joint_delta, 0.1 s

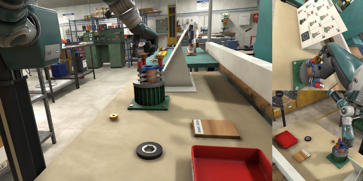R joints 126 40 -122 121 86 -41 40, 475 -15 170, 0 -1 -100, 73 69 -1, 21, tips 17 21 107, 17 72 107, 6 44 74, -10 41 64, -21 39 59. Torso joints 611. Base. Camera 484 -772 264, -6 96 -28, 100 5 -7

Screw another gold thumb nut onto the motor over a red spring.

R396542606443656470158499t500500500i500499500m500500499r500499501l500500501 B500500500
